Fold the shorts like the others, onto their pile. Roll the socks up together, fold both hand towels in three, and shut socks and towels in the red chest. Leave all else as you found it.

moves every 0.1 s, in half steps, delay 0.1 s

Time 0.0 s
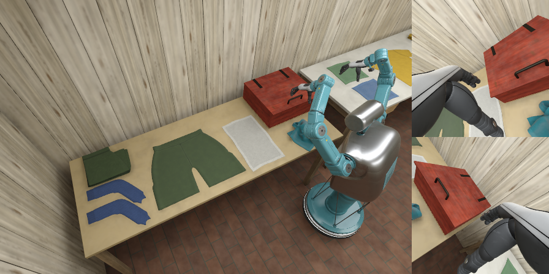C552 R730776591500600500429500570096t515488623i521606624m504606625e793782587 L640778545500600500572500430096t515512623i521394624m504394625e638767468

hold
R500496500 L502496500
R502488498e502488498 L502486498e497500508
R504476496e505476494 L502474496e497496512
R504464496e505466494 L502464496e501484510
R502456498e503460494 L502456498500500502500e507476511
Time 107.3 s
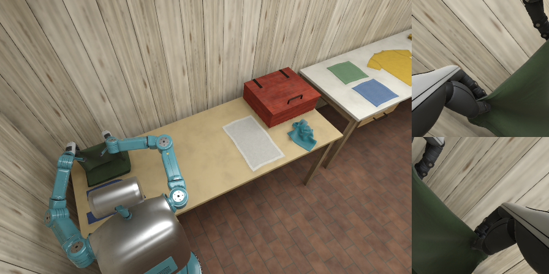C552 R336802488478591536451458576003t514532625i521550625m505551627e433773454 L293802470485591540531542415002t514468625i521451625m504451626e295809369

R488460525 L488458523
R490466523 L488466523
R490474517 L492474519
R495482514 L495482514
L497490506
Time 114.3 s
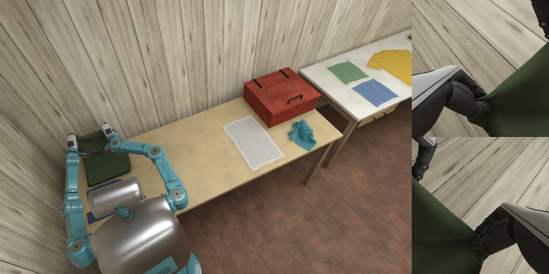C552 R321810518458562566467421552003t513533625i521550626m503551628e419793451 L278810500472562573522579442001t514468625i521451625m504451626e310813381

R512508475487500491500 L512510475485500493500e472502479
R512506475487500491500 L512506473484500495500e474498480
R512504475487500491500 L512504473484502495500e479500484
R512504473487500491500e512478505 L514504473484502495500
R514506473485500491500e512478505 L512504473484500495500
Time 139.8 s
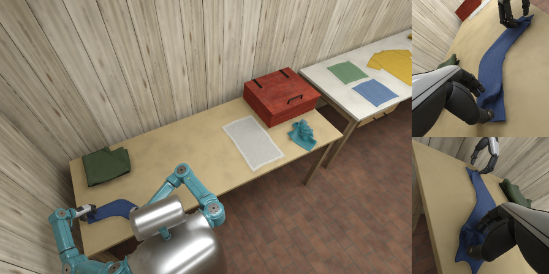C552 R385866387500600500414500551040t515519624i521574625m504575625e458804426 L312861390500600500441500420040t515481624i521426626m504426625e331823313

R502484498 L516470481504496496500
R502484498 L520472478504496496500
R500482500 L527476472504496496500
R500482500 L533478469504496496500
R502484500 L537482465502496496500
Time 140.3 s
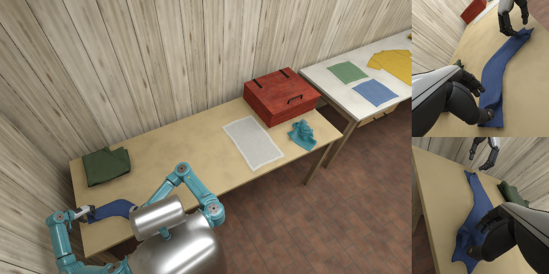C552 R385861387500600500414500551040t515519624i521574625m504575625e458801427 L317853385502600504444504418040t515481624i521426626m504426625e330824304

R502484500 L539486463502496496500
R500486500 L537490465502498496500
R500488498 L531494471502498496500
L518498483
hold
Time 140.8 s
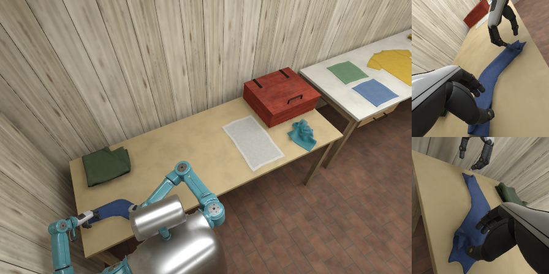C552 R386857387500600500414500551040t515519624i521574625m504575625e458799427 L326849376504600506446508416040t515481624i521426626m504426625e330824290

hold
hold
hold
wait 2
L498502502
hold
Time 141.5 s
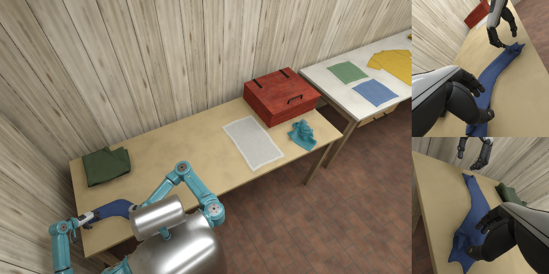C552 R386857387500600500414500551040t515519624i521574625m504575625e458799427 L327849375505600506447508416040t515481624i521426626m504426625e331824289

L500500500
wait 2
Le507516507
Le518538522
Le525550532
Le529552539
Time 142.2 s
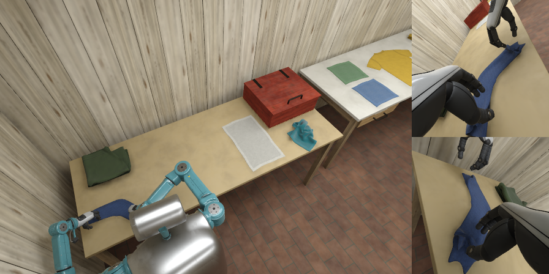C552 R386857387500600500414500551040t515519624i521574625m504575625e458799427 L327849375505600507447508416040t515481624i521426626m504426625e332828292

L500500500500500502500e532548543
Le534544547
Le534538549
hold
L500500502500500500500
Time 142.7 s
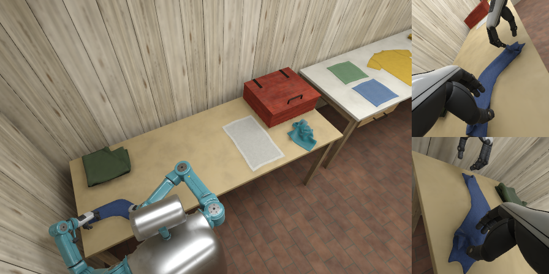C552 R386857387500600500414500551040t515519624i521574625m504575625e458799427 L327849375505600507447508416040t515481624i521426626m504426625e341841303

hold
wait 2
R502500502 L502500502 B501500501
R505500507 L505498507500502500500e505502512 B501501503
R511500511500502500500 L511500515500504500500 B500502506
R517500512500504500500 L514500521500504500500 B500504509
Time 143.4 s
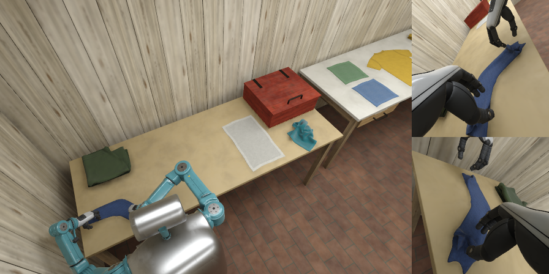C552 R386857387500600500414500551040t515519624i521574625m504575625e458799428 L327849376505600507447508416040t515481624i521426626m504426625e342841305

R523500514500506500500e517494512 L518500526500504500500 B501505512
R524500520500506500500e521492514 L521500532500506500500 B501505514
R528500523500506500500e527494516 L527502537500506500500 B501506517
R534500525500508500500 L533500539500508500500 B501507519
R536500525500508498500 L532500543500508500500 B501507520
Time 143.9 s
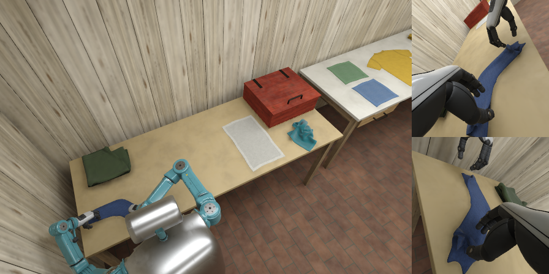C552 R386857387499600500414499550040t515519624i521574625m504575625e455798430 L327849376505600507447508416040t515481624i521426626m504426625e341842304

R538502529500508498500 L534500547500508500500 B501508521
R539500532500510500500 L536498549500508500500 B501508522
R540500530500510500500 L536500549500510500500 B501508522
R538500529500508500500 L536500549502510500500 B501508522
R538500529500508500500e537492517 L536500547502508500500 B501508521
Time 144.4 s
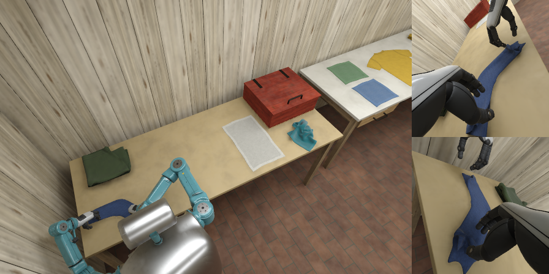C552 R386857387500600500414500551040t515519624i521574625m504575625e452798433 L327849375505600506447508416040t515481624i521426626m504426625e339840303

R538500527500508498500 L532500543500508500500 B501508520
R534500525500508498500 L530500543500508500500 B501507519
R530500525500508500500 L529500539500508500500 B501507518
R528500523500506500500 L525500534500506500500 B501506516
R524500518500506500500 L520500528500504500500 B501505513
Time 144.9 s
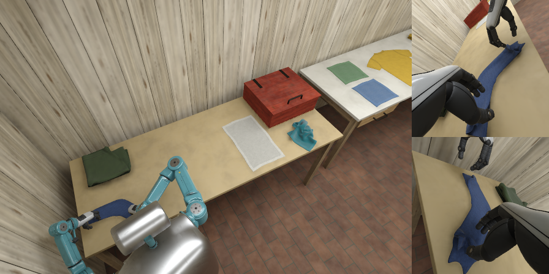C552 R385857387500600500414500550040t515519624i521574625m504575625e448798435 L327849375504600507446508416040t515481624i521426626m504426625e339839301

R519500514 L516500524500504500500 B501504510
R513500509500504500500 L513500517 B500503508
R507500507 L509500511 B500501505
R504500502
hold
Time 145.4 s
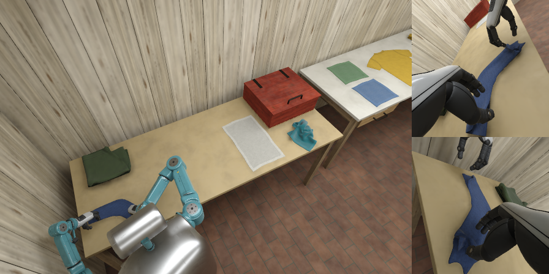C552 R385857387500600500414500551040t515519624i521574625m504575625e447798435 L327849375504600507447508415040t515481624i521426626m504426625e338838300

hold
hold
R497506506500498500500t500497500i500503500m500503500 L500500500
R495512514t500494500i500506500m500506500
R495518516500496500500
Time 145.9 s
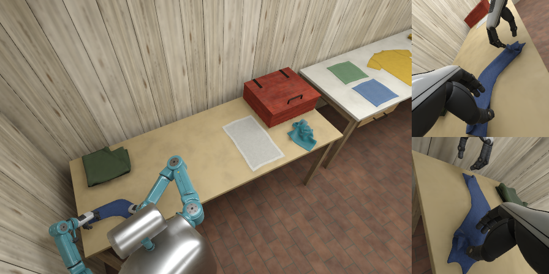C552 R385858388500600500413500550043t515518624i521576625m504576625e448798436 L327849375504600507447508415040t515481624i521426626m504426625e338839300

R493520513
R495520508500496500500
R498522504
R500524502
R500524500
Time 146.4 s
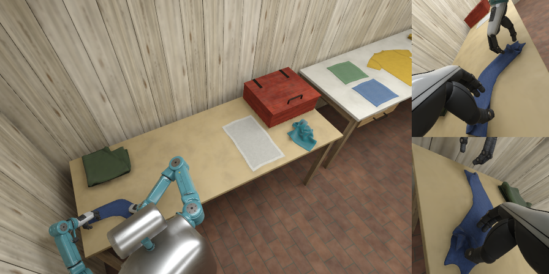C552 R384863390500600500412500547052t515514624i521580625m504580625e450801436 L327849375504600507447508415040t515481624i521426626m504426625e338838300

R500522500
R500518500
R500512500
hold
hold
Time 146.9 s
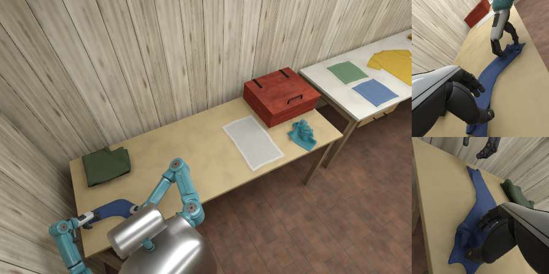C552 R384868390500600500412500547052t515514624i521580625m504580625e450804436 L327849375504600507447508415040t515481624i521426626m504426625e338838300

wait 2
R500502500
R500504500
R500506500
R500506500
R500506500
hold
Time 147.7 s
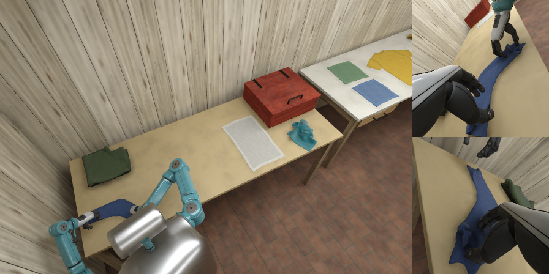C552 R384869390500600500412500547052t515514624i521580625m504580625e450805435 L327849375504600507447508415040t515481624i521426626m504426625e338838300

R500504500
hold
hold
hold
Ri500501500m501501500
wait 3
R500504500t500505500i500495500m500496500
R498504502
R496504502t500505500i500495500m500496500
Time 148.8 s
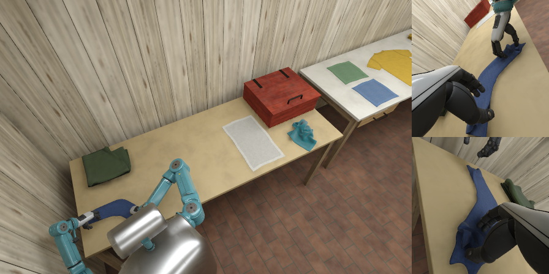C552 R384869391499600500412499547048t515516624i521578625m505579625e450805435 L327849375504600507447508415040t515481624i521426626m504426625e338839300

R496504502t500504500i500495500m500496500
R496506502t500504500i500495500m500496500
R496506502t500504500i500495500m500496500
R496504502t500504500i500495500m500496501
R496504502t500504500i500495500m500496501
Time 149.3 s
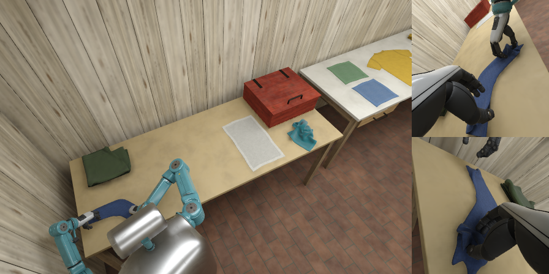C552 R382869391499600500412499547036t515521624i521572625m504573625e450805435 L327849375504600507447508415040t515481624i521426626m504426625e338838300

R496506502t500504500i500495500m500496500
R496506502t500504500i500495500m500495500
R496506502t500505500i500495500m500495500
R496504502t500505500i500495500m500496500
R498504502t499505500i500495500m500496500
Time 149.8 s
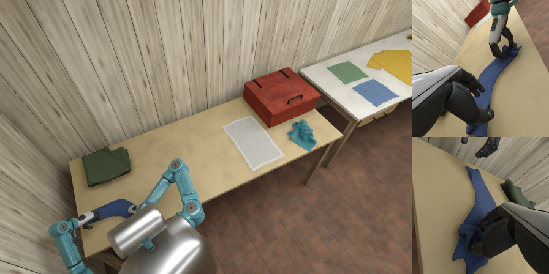C552 R381869392499600500412499547023t516527625i521565626m504565625e450805435 L327849375504600507447508415040t515481624i521426626m504426625e338838300

R496506502t499505500i500494500m500496500
R496506504t500505500i500494500m500496501
R496504504t500505500i500494500m500496501
Rt500506500i500494500m500496501
R500506500t500506500i500493500m500495500
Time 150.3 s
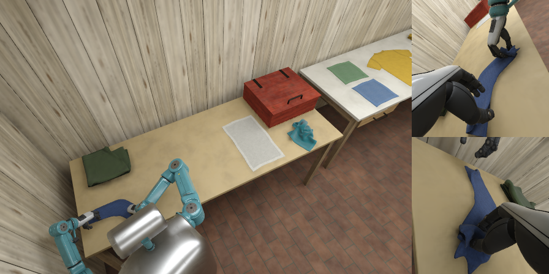C552 R379869393499600500412499547009t515534625i521557626m504559626e449805435 L327849375504600507447508415040t515481624i521426626m504426625e338838300

Rt500506499i500493499m500494499
R502506500t500507499i500492498m500494499
Ri500496499m500494500
Rt500504499m500497500
Rt501519494i499487495m500494497
Rt503533486i497478490m501490494
Rt505543477i496471485m501486492
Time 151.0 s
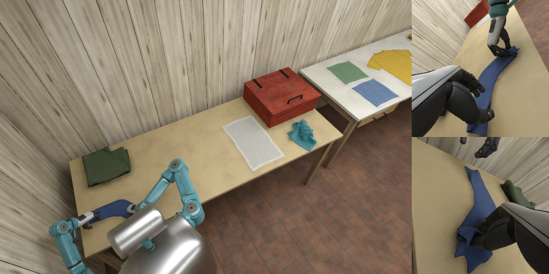C552 R379869393499600500412499547001t515537626i522552626m504554626e449805435 L327849375504600507447508415040t515481624i521426626m504426625e338839300

hold
hold
hold
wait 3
R500496502497500494500
R500492504493500485500
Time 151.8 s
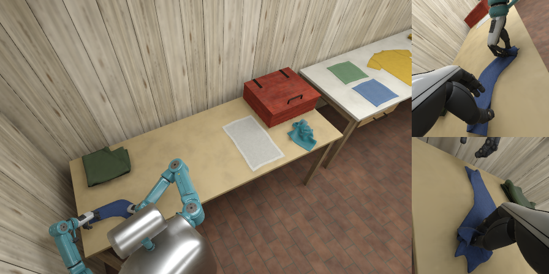C552 R379869393500600500412499547000t516538626i522551626m507553625e449805435 L327849375504600507447508415040t515481624i521426626m504426625e338838300

R497486506490500481500
R495482506488500477500
R491482505488500477500
R491484505488500477500
R489486507488500477500
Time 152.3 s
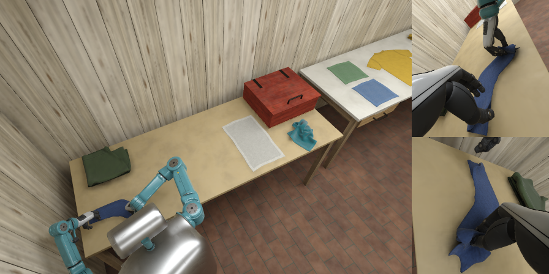C552 R379866394517598491414519546000t516538626i522551626m507553625e446800435 L327849375504600507447508415040t515481624i521426626m504426625e338838300

R489488509486500477500
R485488509486500477500
R483490507488500477500
R483494507490500479500
R487496507493500483500e477492488
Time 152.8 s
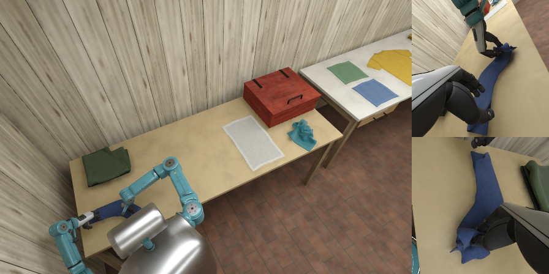C552 R377862395538590480420543543000t515538626i522551626m507553625e440797433 L327849375504600507447508415040t515481624i521426626m504426625e338838300

R494498503497500492500e487492493
hold
hold
hold
hold
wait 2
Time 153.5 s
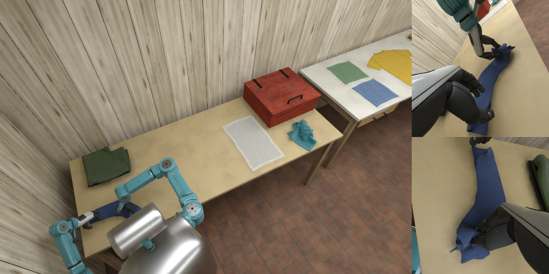C552 R375861396544586477424550541000t515538626i522551626m507553625e437796431 L327849375504600507447508415040t515481624i521426626m504426625e338838300

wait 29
R494498503496500496500
R487496507493500489500
R481496508491500485500
R479496510491498485500
R479498512491498485500
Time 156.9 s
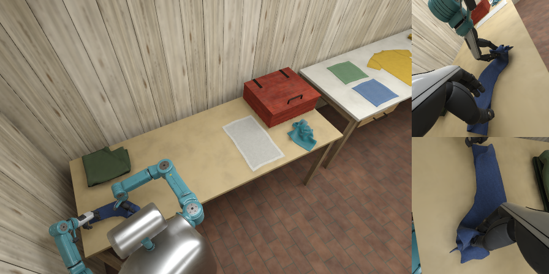C552 R373860397551581472428558538000t515538626i522551626m507553625e434796429 L327849375504600507447508415040t515481624i521426626m504426625e338838300

R479502512491498483500
R477504512491498483500
R477506512493498483500
R477510512493498483500
R479516510493498483500
